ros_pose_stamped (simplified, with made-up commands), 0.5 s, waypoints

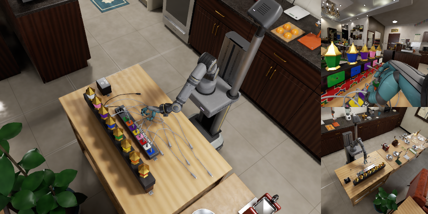R 582 10 157, 72 2 -70, 27 -93 26, 14, tips 14 21 90, 14 58 92, 5 37 63. Base. Camera 1067 743 1444, -38 -46 -80, -81 58 5
pose: {position: {x: 0.5821, y: 0.0096, z: 0.1566}, orientation: {x: 0.903, y: 0.177, z: 0.385, w: 0.066}}
gripper: {position: 0.0140}
thumb: {thumb_x: 0.0138, thumb_y: 0.0206, thumb_z: 0.0904}
index: {index_x: 0.0141, index_y: 0.0579, index_z: 0.0917}
middle: {middle_x: 0.0054, middle_y: 0.0365, middle_z: 0.0627}
base: {forward: 0.0000, left: 0.0000, turn_left: 0.000}

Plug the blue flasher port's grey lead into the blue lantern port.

pose: {position: {x: 0.5120, y: 0.1964, z: 0.1417}, orientation: {x: 0.854, y: 0.383, z: 0.343, w: -0.076}}
gripper: {position: 0.0141}
thumb: {thumb_x: 0.0130, thumb_y: 0.0201, thumb_z: 0.0899}
index: {index_x: 0.0138, index_y: 0.0583, index_z: 0.0917}
middle: {middle_x: 0.0055, middle_y: 0.0365, middle_z: 0.0629}
